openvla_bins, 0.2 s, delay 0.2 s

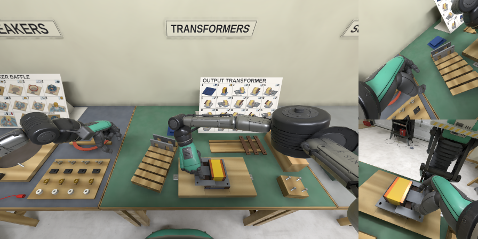R 91 203 535, 42 65 63, -2 70 -71, 20, tips 15 23 124, 16 70 125, 6 45 63, -10 43 56, -22 42 51. L -245 92 502, 17 73 66, -26 68 -69, 26, tips 15 -18 125, 15 -75 126, 6 -43 74, -10 -40 66, -22 -39 60. Base. Head 0 42. Camera 585, 0 -72 -70

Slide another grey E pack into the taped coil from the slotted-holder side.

132 129 128 128 128 128 12 128 128 128 128 128 128 128 128 128 128 128 128 128 128 128 128 128 128 128 128 128 69 128 128 128 128 128 128 128 128 128 128 128 128 128 128 128 128 128 128 128 128
